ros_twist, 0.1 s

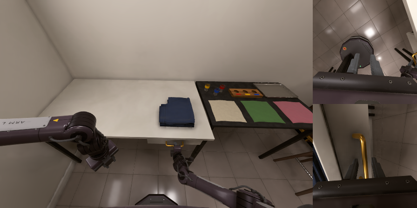R 505 -144 718, 81 -2 -59, -59 1 -81, 33. L 305 220 993, -1 0 -100, 76 -65 0, 26. Base. Head 0 46. Camera 135 1 1566, 70 0 -72, 0 -100 0

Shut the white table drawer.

right_twist: {linear: {x: -0.030, y: 0.000, z: 0.020}, angular: {x: 0.00, y: 0.00, z: 0.00}}
right_gripper: {position: 0.033}
left_twist: {linear: {x: 0.000, y: 0.000, z: 0.000}, angular: {x: 0.00, y: 0.00, z: 0.00}}
left_gripper: {position: 0.026}
cmd_vel: {linear: {x: 0.000, y: 0.000}, angular: {z: 0.00}}
head: {pan: 0.00, tilt: 0.00}
